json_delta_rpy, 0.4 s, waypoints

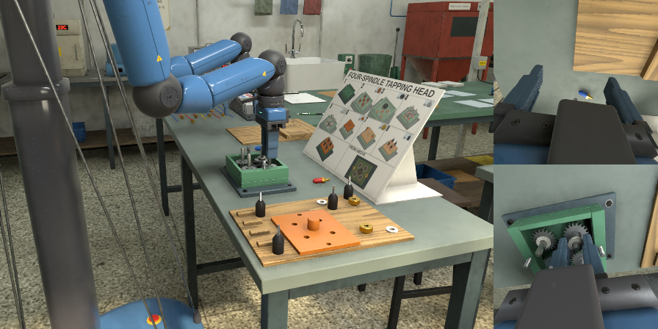R 422 -33 86, 0 0 -100, 8 -100 0, 23. L 432 361 115, 0 0 -100, 100 -2 0, 94. Base. Camera 126 -1031 415, 22 92 -33, 97 -23 0

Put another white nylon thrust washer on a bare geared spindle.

{"right": {"position": {"x": -0.3, "y": -0.3, "z": -21.7}, "grip": 0.40}, "left": {"position": {"x": 0.1, "y": 0.0, "z": 0.0}}, "base": {"forward": 0.1, "left": -0.2, "turn_left": 0.0}}
